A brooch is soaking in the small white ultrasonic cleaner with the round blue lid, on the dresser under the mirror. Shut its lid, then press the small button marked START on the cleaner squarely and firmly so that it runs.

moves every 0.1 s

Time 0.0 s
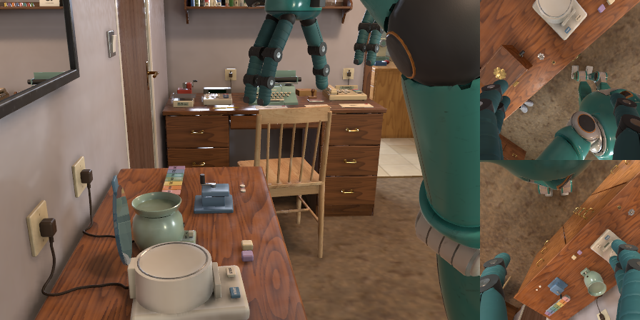C518 R561518464501600500432501426126t500425646i512574647m488574647e609495509 L514522407500600500568500573126t500575645i512426647m488426647e537501347

hold
L494502500500497501500
L484505499500491503500
L476508499500486504500
L472510500500484505500
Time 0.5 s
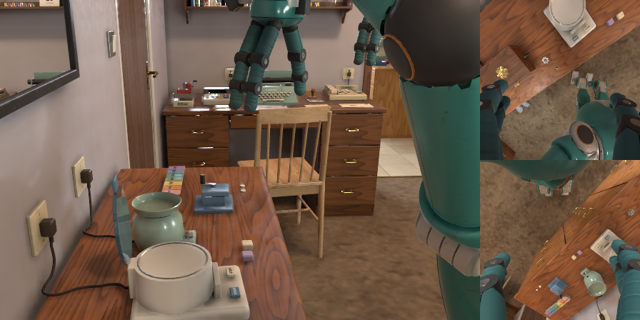C518 R561518464501600500432501426126t500425646i512574647m488574647e609495509 L506524407496600500556502583126t500575645i512426647m488426647e536501347

L471512500500483506500e490504502
L471513501500482506500e488505502
L471514502500482506500
L472514502500483506500
L473514503500483506500e490503506
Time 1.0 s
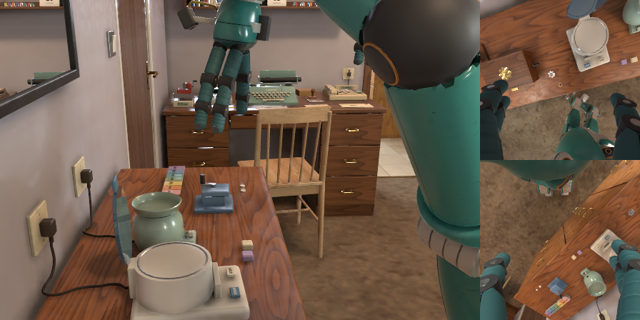C518 R561518465501600500432501426126t500425646i512574647m488574647e609495509 L490532408486599496526507596126t500575645i512426647m488426647e533502349

L473515504500482506500e489503507
L472516505500482506500e489503509
L473515505500483506500e489503510
L474516506500483506500e490501512
L474517507500483506500e489501513
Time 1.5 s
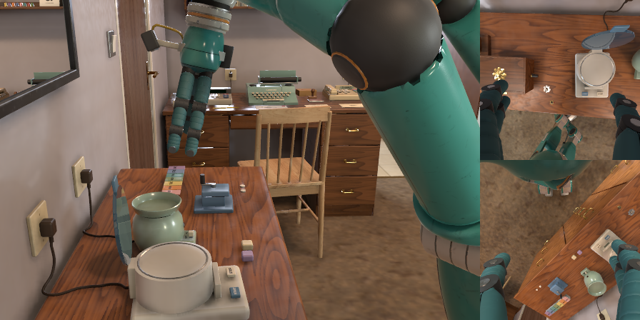C518 R561518464501600500432501426126t500425646i512574647m488574647e609495509 L475540411478597490491508599126t500575645i512426647m488426647e526503355

L473518508500483506500e485504514
L473518508500482506500e485505516
L473518509500482506500e486504519
L473518510500483506500e485505520
L472519511500483506500e484507522
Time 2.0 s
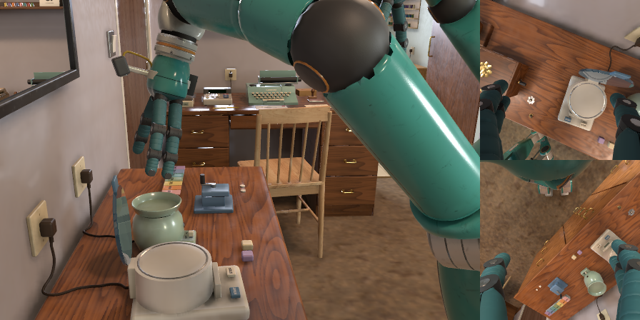C518 R561518464501600500433501426126t500425646i512574647m488574647e609495509 L460550416473594481459506591126t500575645i512426647m488426647e519506365

L471520511500483506500e484509524
L471519512500483506500e484511527
L471518513501483506500e484513529
L473517512501484505500e485514528
L477514510500487505500e486515524
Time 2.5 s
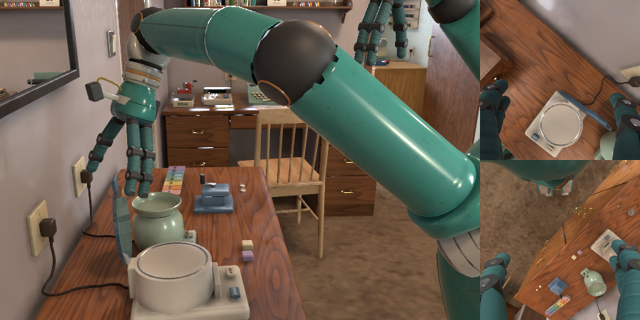C518 R561518464501600500432501426126t500425646i512574647m488574647e608495509 L445559423472592472432501573126t500575645i512426647m488426647e510512380

L485509506500492503500e490512515
L494505502e496506505
L499500500500499501500e500501500
L501499500500500501500
hold
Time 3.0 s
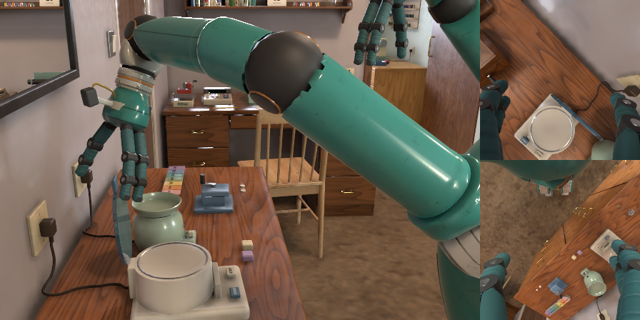C518 R561518465501600500432501426126t500425646i512574647m488574647e609495509 L443561424471591471428500570126t500575645i512426647m488426647e508515384

hold
L502506501
L507516502500499499500
L515521504e495507489
L523520506501499499500e496506485
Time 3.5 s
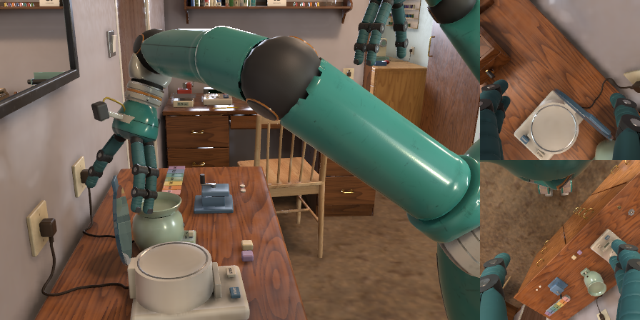C518 R561518465501600500433501426126t500425646i512574647m488574647e609495509 L447568425472591471428500569126t500575645i512426647m488426647e507516382

L530514506501499499500e500501486
L534506506501499498500
L538502507502496495500
L542502508504493492500
L543505508505490490500
